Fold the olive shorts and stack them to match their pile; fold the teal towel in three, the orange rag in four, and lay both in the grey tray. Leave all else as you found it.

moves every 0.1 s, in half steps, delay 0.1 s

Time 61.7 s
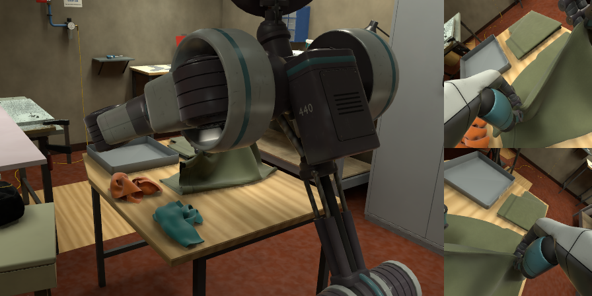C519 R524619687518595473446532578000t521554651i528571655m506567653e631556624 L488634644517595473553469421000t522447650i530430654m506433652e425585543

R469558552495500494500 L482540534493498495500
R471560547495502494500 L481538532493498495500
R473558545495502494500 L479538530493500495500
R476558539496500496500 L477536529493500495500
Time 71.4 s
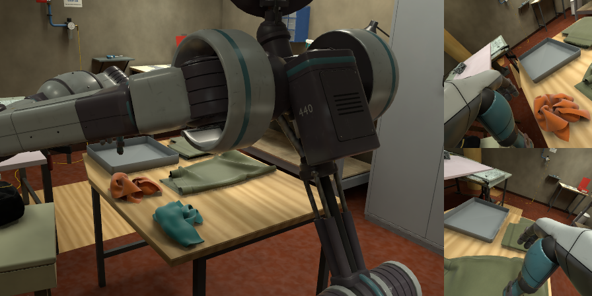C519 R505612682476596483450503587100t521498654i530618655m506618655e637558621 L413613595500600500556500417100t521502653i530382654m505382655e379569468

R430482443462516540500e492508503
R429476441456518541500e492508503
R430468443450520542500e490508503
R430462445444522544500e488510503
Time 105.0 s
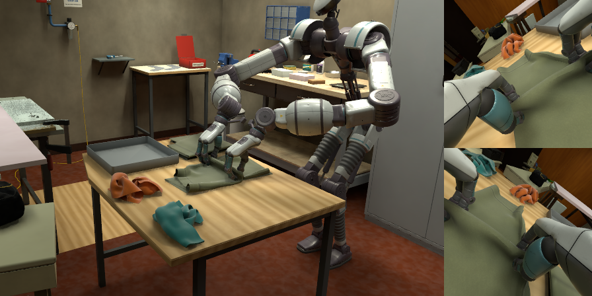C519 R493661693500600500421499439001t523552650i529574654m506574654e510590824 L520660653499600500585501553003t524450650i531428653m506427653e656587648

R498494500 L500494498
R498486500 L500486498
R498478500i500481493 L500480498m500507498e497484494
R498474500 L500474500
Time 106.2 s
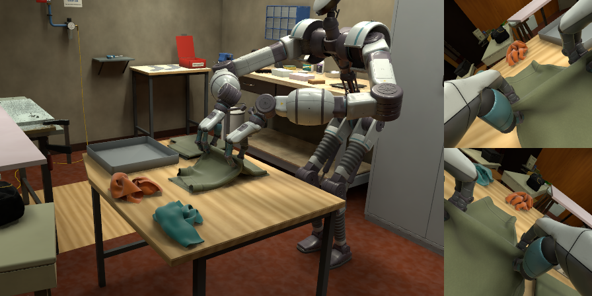C519 R492647692500600500421500439000t523552651i530573654m505573654e507584825 L520646653500600500585500553002t523450651i529428654m506428653e656582646

R498472498 L500472498i500520492
R498474498 L500476498m501509497
R500476500 L500478500t503474489i501520491
R500480500e494484501 L498480500i501520492e498486496
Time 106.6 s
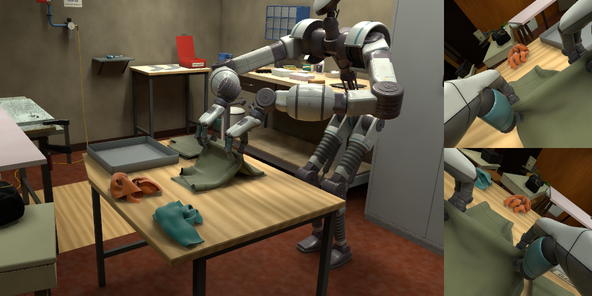C519 R492641692500600500421500439000t523552650i530573654m505573654e507582825 L519641653500600500585500553002t522451651i528429654m506429654e656580645

R498484500 L498482498
R498490500 L500488498i499520492m500509496
hold
R500500500500498500500 Li500521492
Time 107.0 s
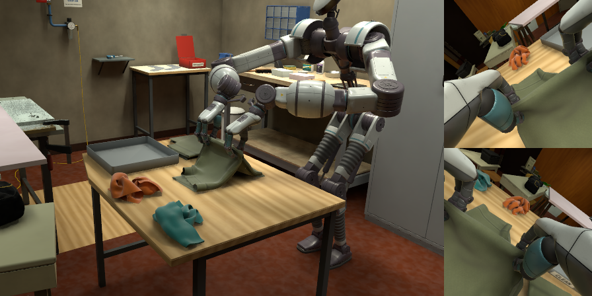C519 R491639692500600500421500439000t523552650i530573654m505573653e506579825 L519638652500600500585500553002t523451652i529429654m506429654e656577644

hold
hold
Lt502473489i499521491
R500498500
R498490500 L498492500m500509496
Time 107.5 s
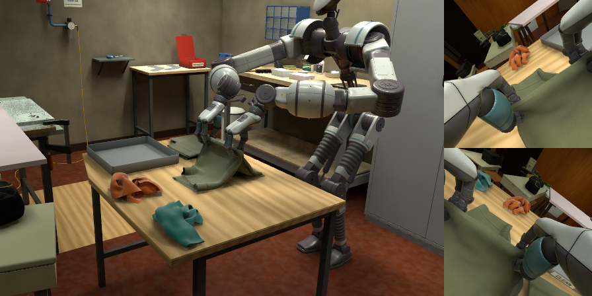C519 R491639692500600500421500438000t523552650i530573654m505573653e506579825 L519638652500600500585500553002t523451652i530429655m506429654e656577644

R498482500 L498484500t502472488
R496476500 L496474500
R496472498 L496472498
R496468498 L494468499
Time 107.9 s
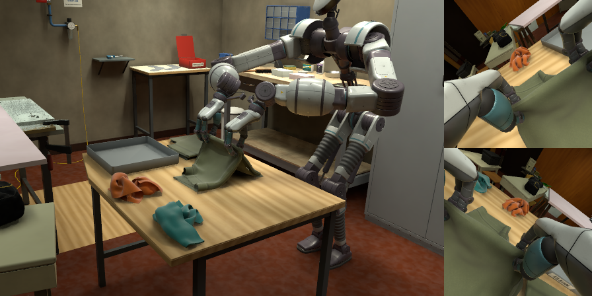C519 R491635692500600500421500438000t523552650i530573654m505573653e505578825 L519634652500600500585500553002t523451652i530429655m505429654e656577644

R496466498 L494466499
R496466498 L496464498
R496464498e494476497 L496464498
R496464498 L494464499
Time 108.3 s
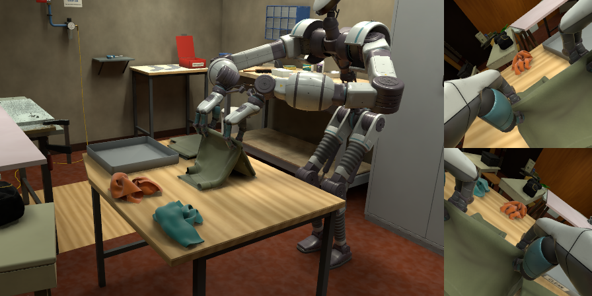C519 R490628692500600500421500438000t523552650i530573654m505573653e505575825 L518627652500600500585500553002t523451652i530429655m505429654e654574644

R494464499 L494464499e492482497
R496470500 L496468498e494482497
R494470501 L496472498e494484497
R496474498 L496474498
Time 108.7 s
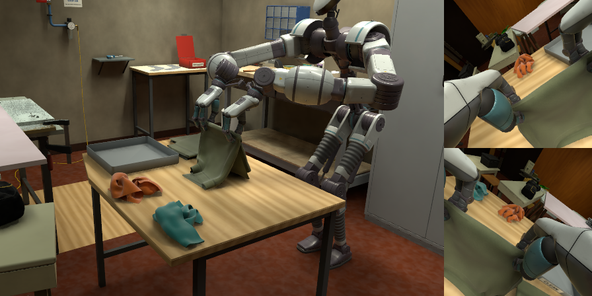C519 R489621692500600500421500438000t523552650i530573654m505573653e503571824 L516620652500600500585500553002t523451652i530429655m505429654e653571643

R498478498 L498478500
L498486500
R500496500
hold
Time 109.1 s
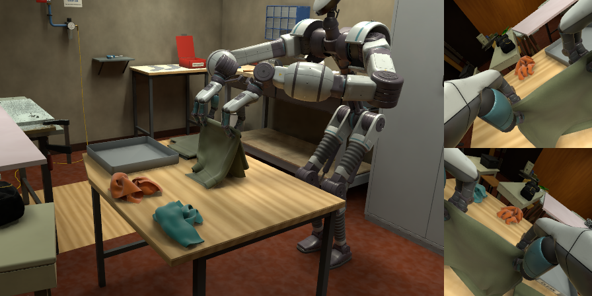C519 R488617691500600500421500438000t523552650i530573654m505573653e503569824 L516617652500600500585500553002t523451652i530429655m505429654e652569643

L500500500
hold
hold
hold
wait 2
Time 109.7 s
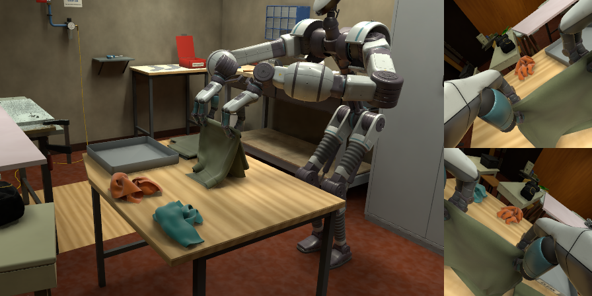C519 R488617691500600500421500438000t523552650i530573654m505573653e503569824 L516617652500600500585500553002t523451652i530429655m505429654e652569643

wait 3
R498490500 L498490500
R496480500 L496480498
R494470501 L494472499
R494470501 L494468499
R494466499 L494464499
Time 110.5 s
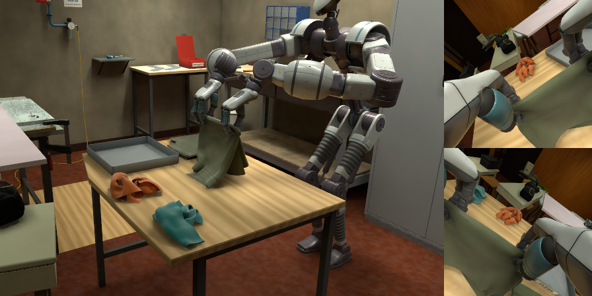C519 R487614691500600500421500438000t523552650i530573654m505573653e503568824 L515614651500600500585500553002t523451652i530429655m505429654e651568643

R494462497e496476496 L494464499
R492460497e496474496 L492462499m501510496
R490460499e496476496 L492460499
R492458499 L492458497
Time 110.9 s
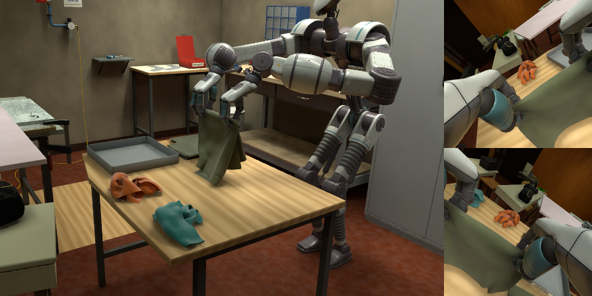C519 R486607691500600500421500438000t523552650i530573654m505572653e502564823 L513606651500600500585500553002t523451652i530429655m505429654e649565642

R492458499 L492460497i499522491e488478499
R492460499 L492458499e488476499
R492462499 L492462499e488480499
R494468499 L494466499
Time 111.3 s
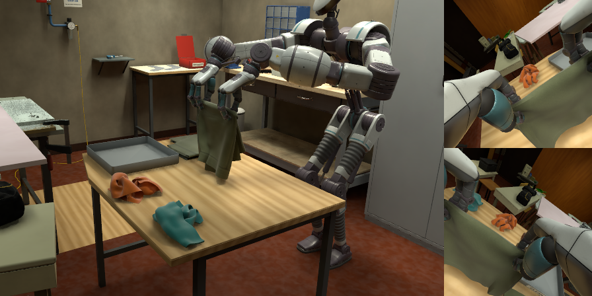C519 R484598690500600500421500438000t523552650i530573654m505572653e501559822 L512597651500600500585500553001t523451652i531430655m506429654e647561642

R494468499 L494466499
R494470499 L494472501
R496476500 L494476501
R498486500 L498484498
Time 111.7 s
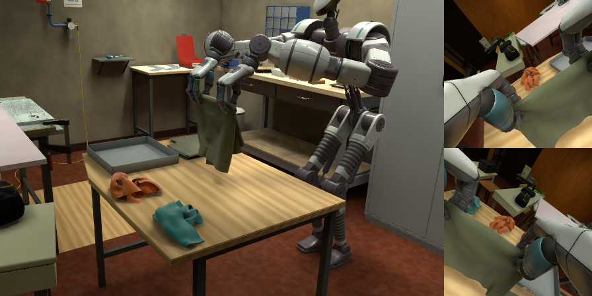C519 R483592690500600500421500438000t523552650i530573654m505572653e501556821 L510591651500600500585500553001t523452652i532430655m506429654e645559642

L500494498
hold
hold
hold
